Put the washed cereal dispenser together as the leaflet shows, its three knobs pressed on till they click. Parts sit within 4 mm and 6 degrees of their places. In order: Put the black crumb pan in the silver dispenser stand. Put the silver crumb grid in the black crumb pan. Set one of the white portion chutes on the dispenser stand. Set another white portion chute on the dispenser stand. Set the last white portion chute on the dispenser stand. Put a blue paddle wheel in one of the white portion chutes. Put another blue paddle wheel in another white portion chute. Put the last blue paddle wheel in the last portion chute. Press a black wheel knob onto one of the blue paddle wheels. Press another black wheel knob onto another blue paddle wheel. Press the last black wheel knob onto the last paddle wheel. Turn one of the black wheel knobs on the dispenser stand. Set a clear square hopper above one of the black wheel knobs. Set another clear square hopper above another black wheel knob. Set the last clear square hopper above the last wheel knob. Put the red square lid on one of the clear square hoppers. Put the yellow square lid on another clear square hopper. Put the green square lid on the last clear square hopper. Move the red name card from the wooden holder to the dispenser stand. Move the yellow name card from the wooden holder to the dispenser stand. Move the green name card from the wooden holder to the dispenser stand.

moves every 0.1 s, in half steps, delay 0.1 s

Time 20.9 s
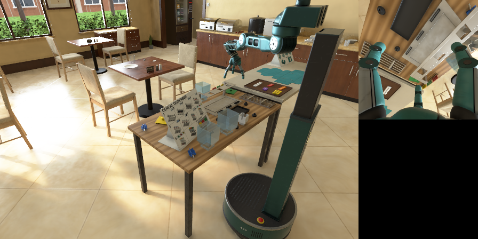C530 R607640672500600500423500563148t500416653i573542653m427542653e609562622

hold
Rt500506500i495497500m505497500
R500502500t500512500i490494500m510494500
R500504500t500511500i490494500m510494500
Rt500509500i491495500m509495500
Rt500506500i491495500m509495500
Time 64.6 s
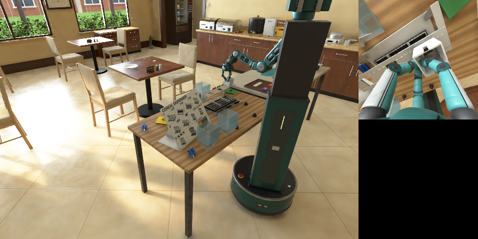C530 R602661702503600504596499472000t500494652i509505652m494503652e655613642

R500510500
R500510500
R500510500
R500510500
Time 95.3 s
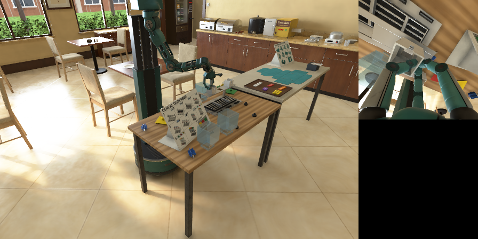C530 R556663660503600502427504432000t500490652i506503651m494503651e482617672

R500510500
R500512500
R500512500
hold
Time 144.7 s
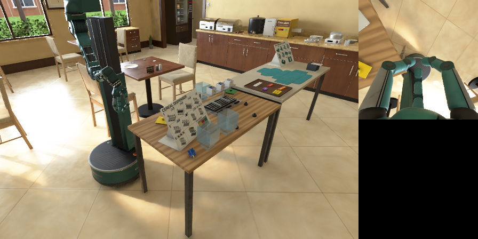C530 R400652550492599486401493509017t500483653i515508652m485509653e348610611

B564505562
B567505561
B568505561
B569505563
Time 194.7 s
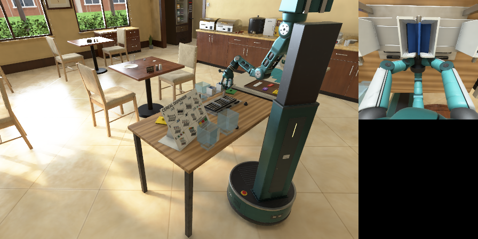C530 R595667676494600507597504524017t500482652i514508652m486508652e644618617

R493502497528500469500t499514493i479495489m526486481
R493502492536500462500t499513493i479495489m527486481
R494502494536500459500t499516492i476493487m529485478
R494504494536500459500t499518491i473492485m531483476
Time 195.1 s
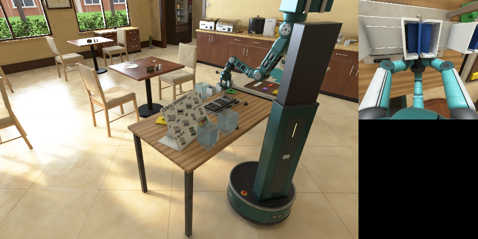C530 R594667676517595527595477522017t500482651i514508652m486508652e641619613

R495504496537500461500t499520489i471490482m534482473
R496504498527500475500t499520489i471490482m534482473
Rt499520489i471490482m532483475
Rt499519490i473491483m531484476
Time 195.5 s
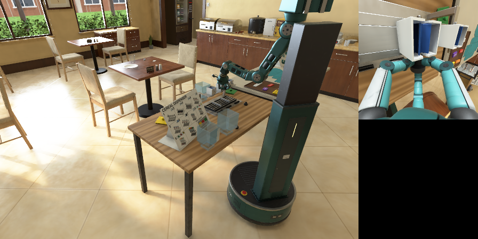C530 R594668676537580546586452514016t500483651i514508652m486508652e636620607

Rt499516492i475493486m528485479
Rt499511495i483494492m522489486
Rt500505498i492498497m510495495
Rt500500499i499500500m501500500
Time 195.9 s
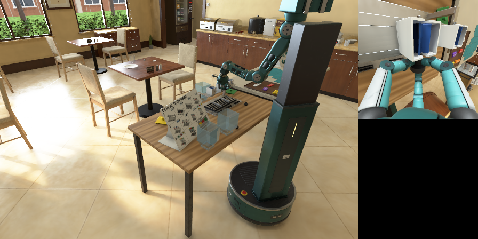C530 R594668676537580546587452514017t500482651i514508652m485508652e636620607

Rt500499500i501500500m499500500
Rt500499500i501501500m499500500
Rt500498500i502501499m499501499
Rt500496500i503502499m498501499
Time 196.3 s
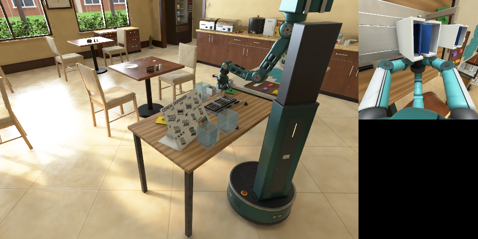C530 R594668676537581546587452514021t500481652i516509652m483510653e636620607

Rt500496500i503502500m497502499
Rt500498500i503502500m498501500
Rm497502500
Ri502501500
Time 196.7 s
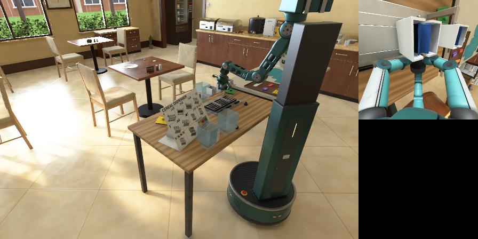C530 R594668676537581546587452514028t500477652i519511652m481511652e636620607

Rt500499501i502501501
hold
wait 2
R495484491
R489470481
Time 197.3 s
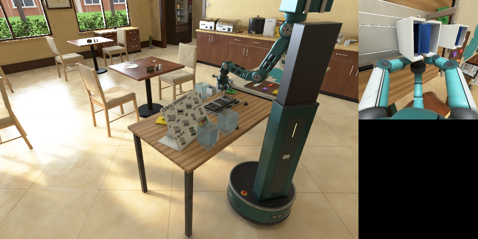C530 R594667675537581546587452514032t500476653i521512652m479512652e636620607

R483458473
R485450472498502501500
R504450479492506507500
R531458493488510514500
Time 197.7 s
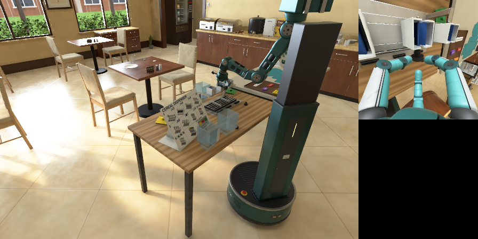C530 R591657670536582545587454514032t500476653i521512652m479512652e634619606

R568480513481518523500
R599504529475526529500
R612534538474526527500
R610564539477526523500
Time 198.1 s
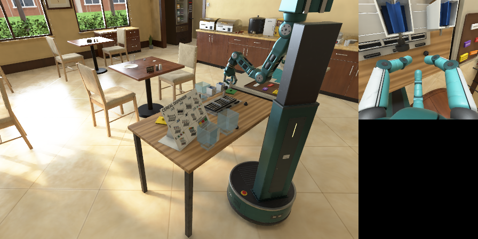C530 R607655673525593527596472505032t500476653i521512652m479512652e642621607

R604582533478526522500
R600590526481528523500
R599594522482530525500
R597596518482530525500
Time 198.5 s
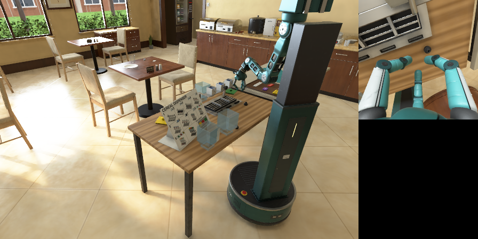C530 R630674679511599507599490488032t500476653i521512652m479512652e654623608

R582594516485526521500
R561590512488520514500
R533570504493512509500
R509546499
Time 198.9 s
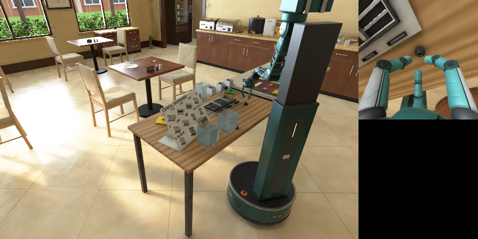C530 R645694681496600495596503471032t500476653i521512652m479512652e661621614

R500524500
R497508499
R499502498
hold
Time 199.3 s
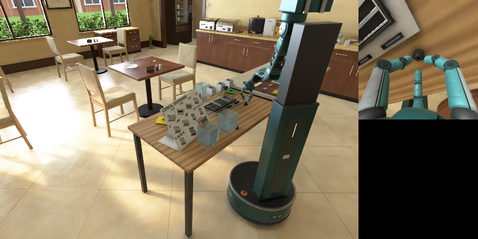C530 R645699681495600495595503470032t500476653i521512652m479512652e662620617

hold
hold
R498508501
R497516502498498501500
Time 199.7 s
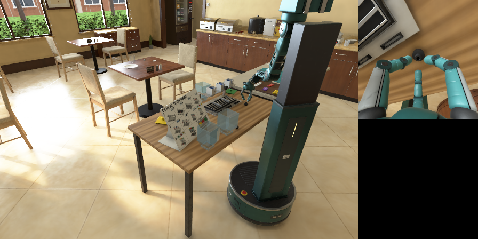C530 R646699681495600495595503470032t500476653i521512652m479512652e662620616

R498522504
R499526503500500500500
R500526500
R502520499
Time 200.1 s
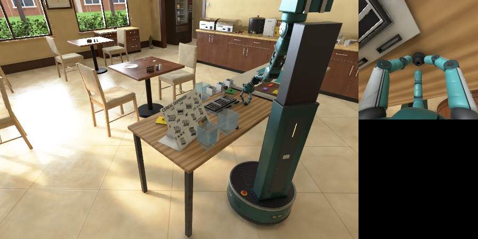C530 R645704681495600494596503471032t500476653i521512652m479512652e662618620

hold
R500502500
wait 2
Rt500503500i498499500m502499500
Rt500505500i496497500m504498500
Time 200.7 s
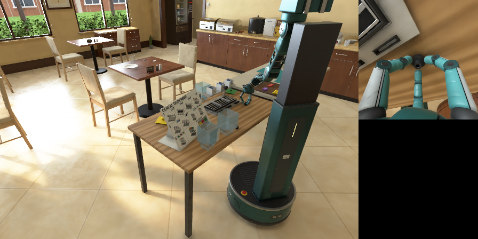C530 R645706682495600495596503471032t500476653i521512652m479512652e662618621

Rt500505500
Rt500505500i495497500m504498500
Rt500505500i495497500m504498500
Rt500505500i495497500m504498500
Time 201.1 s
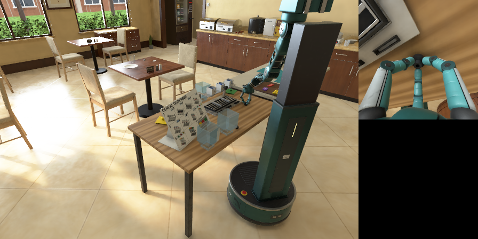C530 R645706681495600495596503471021t500482653i516509653m483510652e662618621

Rt500503500i499500500m504498500
Ri498499499m501500500
Rt500507497i490494495m507496496
Rt500511494i484491491m513493492
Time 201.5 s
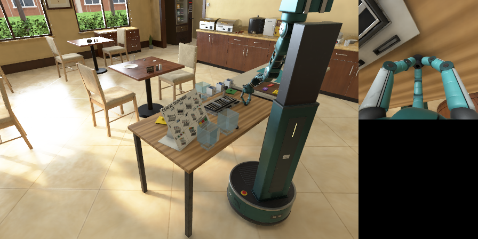C530 R645706682495600495596503471018t500484653i515509653m485509653e662618621

Rt500511494
Ri484491491m512493494
hold
Rm511494494
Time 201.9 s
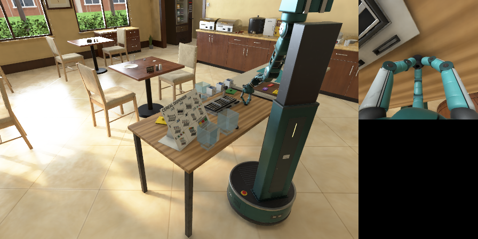C530 R645706682495600495596503471016t500485652i515509653m486508651e662618621

hold
hold
R500484500
R500468500500498500500
R504462495508492502500t500509496i492495496m511494495
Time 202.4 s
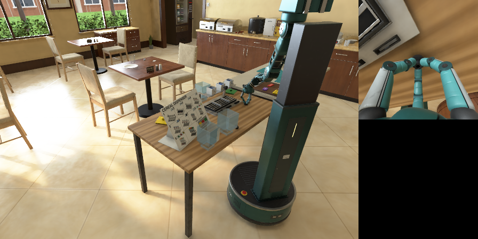C530 R645705681495600495596503471013t500486652i511507651m486508651e662618620

R512464488519484505500t500510495i490494495m512493494
R523478479530472508500t500511495i489494494m513492493
R531492474540462509500t500513494i487493493m515491492
R537502468547458504500t500514493i486492491m517490490
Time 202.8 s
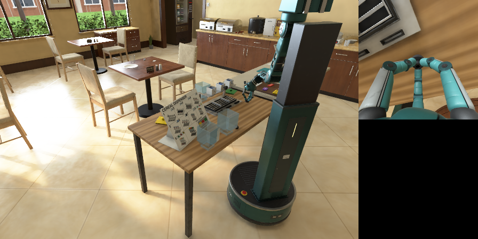C530 R648698679492599508598509484013t500486652i511507652m486508652e663622610

R541508464550458502500t500514492i485491490m518489489
R544512457551460500500m517489489
R545512454552464497500i485492491m517489489
R543508448552466494500
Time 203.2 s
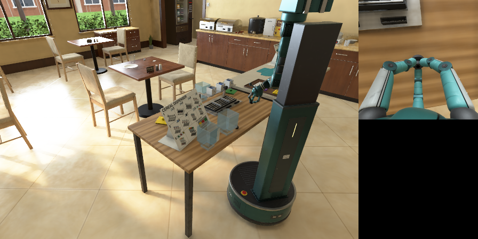C530 R656699672482590540597511519012t500486652i511506651m486508652e663626594

R543502444555468490500t500514493m517489489
R540496446556470488500m517488489
R535494449555472486500m517488489
R529498452554474481500m517488489
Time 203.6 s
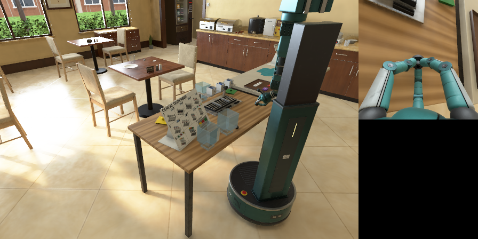C530 R666698661473568568590492543012t500486652i511506651m486508651e660626584

R525504457555478479500m517488489
R519514465549482480500m517488489
R515522475537488485500m517488489
R511528487522494489500m517487489
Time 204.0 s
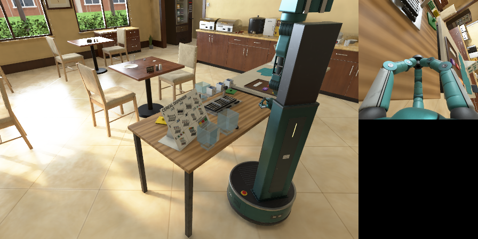C530 R670698652468540586578461548012t500486652i511506651m486508651e660626584

R504530495t499514493m517487489
R500522500t499514493m517487489
R500510500t499512494i488494493m514488491
Rt499510495i491496495m511490493
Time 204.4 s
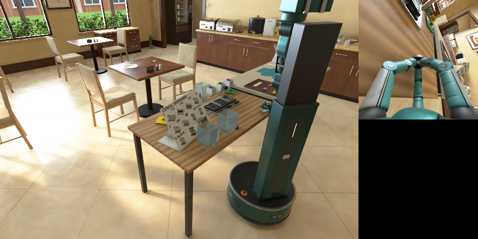C530 R672704650467533589575453546012t500486652i511506651m486508651e666626588

Rm511490493
Rt499510495m511489492
Rt499510495m511489492
R501502502t499510495m511489492
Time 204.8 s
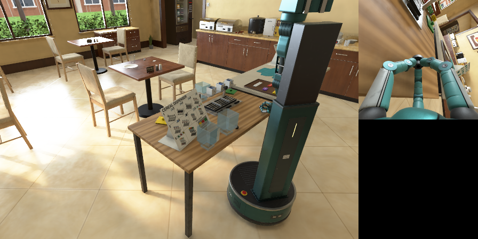C530 R672704650467533588575453546012t500486652i512507651m486508651e666626588

R501508502503498501500t499510495i491496496m511489493
R500514500507498503500t499510495m511489493
R502516499507500503500t499510495m512489493
R502514499505502501500t499510495m512489492
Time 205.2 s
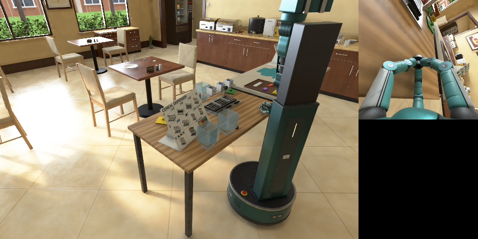C530 R672706650466531589575452545012t500486652i512507652m486508651e671625590

R500508500503500501500t499510495m512489492
Rt499510495i491496495m512489492
Rt499510495m512489492
Rt499510495m512489492
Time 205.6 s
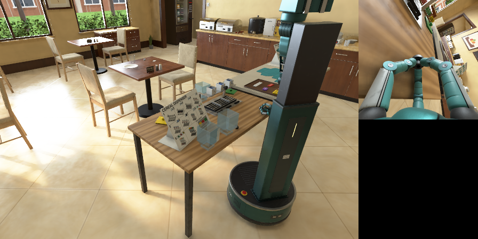C530 R672707650466528590576452544012t500486652i512507652m486508651e678624593

Rt499508497i493497497m509491495
Rt500503499i498499499m503497498
Rt500499500i501500500m499500500
Rm499501500
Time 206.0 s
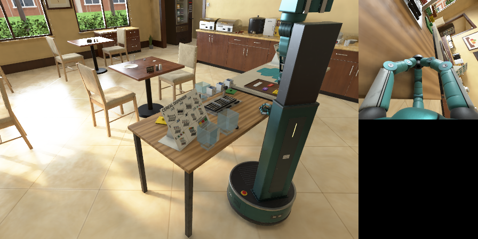C530 R672707650466528590576452544013t500486652i512507652m486508651e678624593

Rt500498500i502501500m499501500
Rt500498500i502501500m498501500
Rt500495500i505503500m496502500
Rt500495500
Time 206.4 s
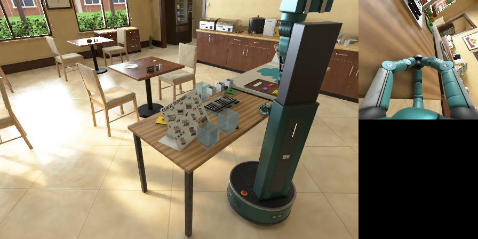C530 R672707650466528590576452544018t500483652i514508652m484509652e678624593

Rt500496500
Ri502501501m498501501
Rt500499500
hold
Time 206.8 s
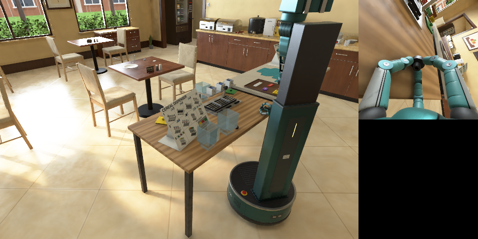C530 R672707650466528590576452544026t500478652i518511652m482511652e678624593

Rm498501501
hold
hold
R505494485t500494500i505503500m493504501
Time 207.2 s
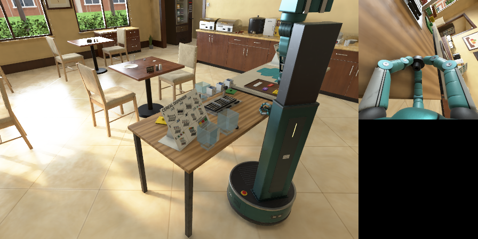C530 R672707650466528590576452544027t500478652i519511653m481511652e678624593

R510488473t500492500i507504500m489506501
R511486472499498498500m493504500
R510486478498496492500m498501500
R508490490492488479500
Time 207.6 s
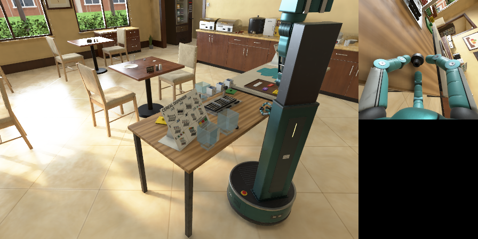C530 R674706645466529589575451545043t500471652i525514653m473516653e673625589

R507492503486478464500
R504492511485470455500
R504492514484466454500
R505490516484462454500
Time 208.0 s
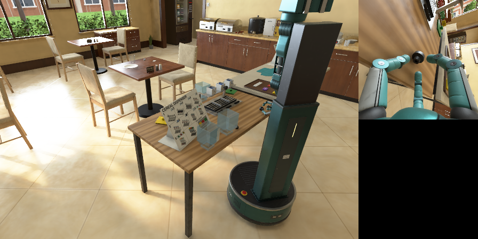C530 R675704645461546580554441560044t500470652i526515653m473515653e661626585

R503490517485458455500
R501490518484456458500
R500492519484456458500
R500492519483454461500
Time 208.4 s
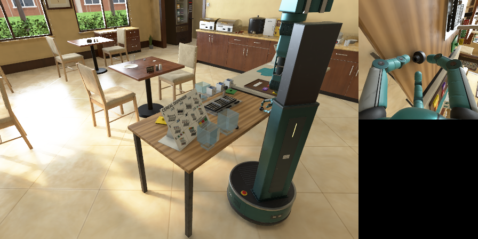C530 R675703647459569559510439578044t500470652i526515653m474515653e659626583

R497490518483452464500
R496490516483452464500
R492492514484452465500
R492492514482450466500
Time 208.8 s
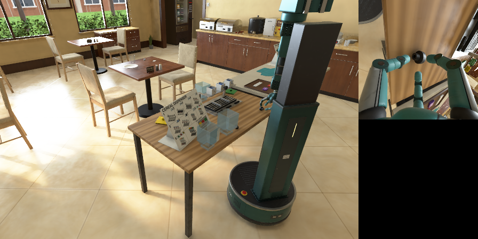C530 R675701651465587535464454581044t500470652i526515653m474515653e661626587

R491494512480450467500
R490496511480450470500
R489498509478450471500
R488498507476448472500
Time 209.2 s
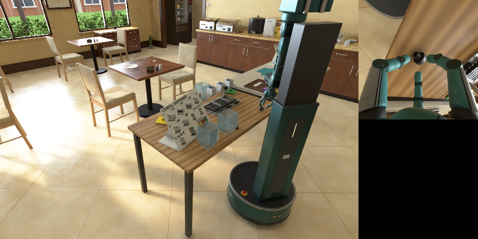C530 R674700653480597510427478565044t500470652i526515653m474515653e662626595

R487500506475448473500
R487502506472450477500
R488502503473454482500
R492502502478468487500
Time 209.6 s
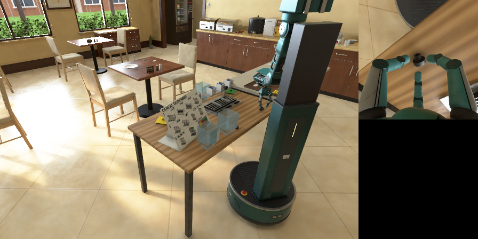C530 R672700653501599486405505532044t500470652i526515653m474515653e659624604

R497502502487480494500
R498500501493490500500
hold
R500500500500500500500
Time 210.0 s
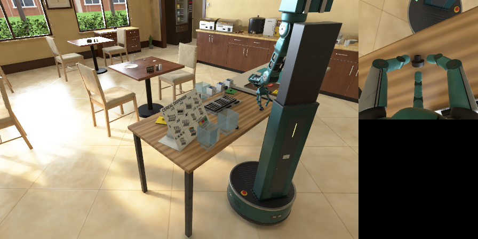C530 R671700653510596475402514514044t500470652i526515653m474515653e656622610

hold
hold
R501506502500492500500t500503500i497498499m504498499
R503514501500486500500t500505500i495497499m505497499
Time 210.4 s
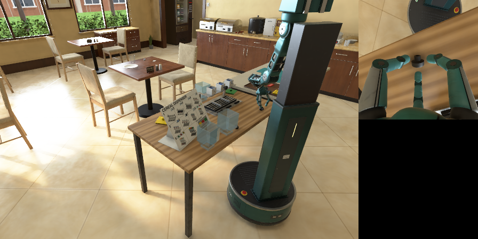C530 R671701654510596475402514513044t500470652i526515653m474515653e656622610

R502524499t500505500i495497500m505497500
R500528500t500505500i496498500m504498500
R499524503t500505500i496498500m504498500
R500518500t500505500i496498500m505497500
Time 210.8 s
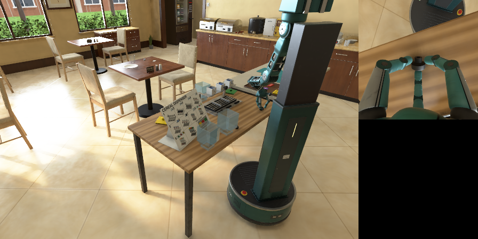C530 R671706654512596475401514507031t500477652i521512652m479512653e656622611

R500510500t500505500i496498500
Rt500505500i496498500m504497500
Rt500505500i496498500m505497500
Rt500501500i499500500m501499500
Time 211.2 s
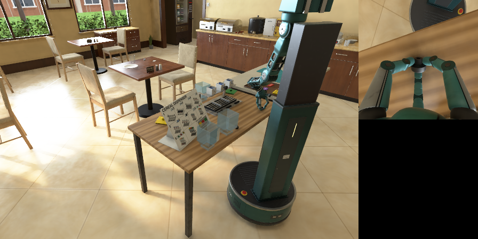C530 R671708654511596476401514507021t500482653i517510653m483510653e656621613

Rt500509495i488493493m512493493
Rt500518490i477487486m523487485
Rt500524486i471483479m530483478
hold
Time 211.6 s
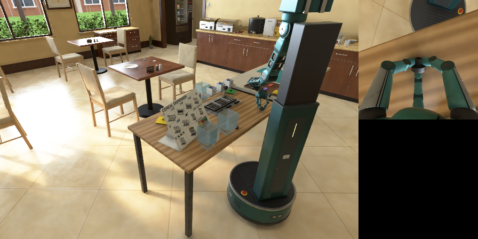C530 R671708654511596476401514507017t500484652i515509652m485509652e656621613

R500498500
R500484500
R500468500
R497458502503508501500
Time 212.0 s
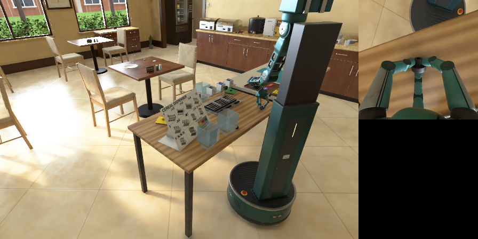C530 R671705654511596476401514507017t500484652i515508651m485508652e656622612

R491458508505520501500
R484472519510538501500
R480488528513554499500
R476500533512560500500
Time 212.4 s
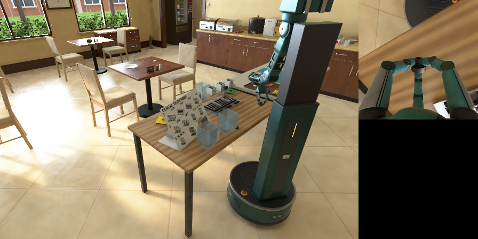C530 R668698657506598480405512529017t500484652i515508651m485508652e656622611

R474506534513562502500
R474508534512562500500
R473508533509562499500
R471506534509562499500
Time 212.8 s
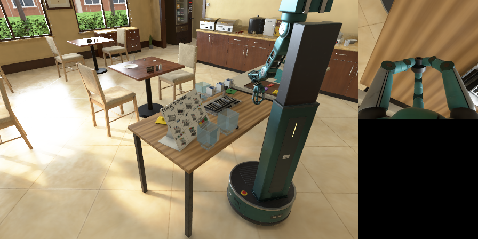C530 R662699665499599488429508570017t500484652i515508651m485508652e656617622

R472504535509562499500
R472500535507562500500
R471496534507564500500
R470492532506564499500
